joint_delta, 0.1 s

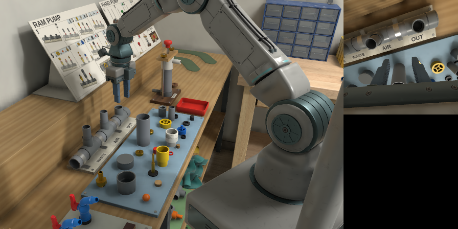R joints -2 50 7 74 -6 56 -11, 683 63 947, 0 0 -100, 35 -94 0, 43. Torso joints 564. Base. Camera -204 589 1433, 67 -57 -48, -64 -77 4

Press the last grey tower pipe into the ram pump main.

R553496500535500472450501
